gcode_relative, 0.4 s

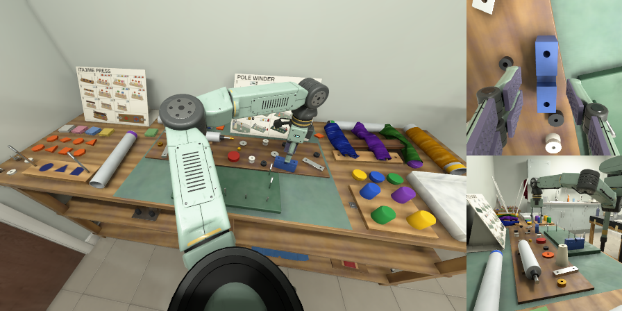R 691 -208 94, 1 0 -100, -94 34 0, 46. Base. Head 2 45. Camera 237 3 530, 71 2 -71, 3 -100 0

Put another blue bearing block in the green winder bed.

G91 G1 X-1.1 Y3.7 Z-22.6 A0.0 B0.0 C0.6 S45.6
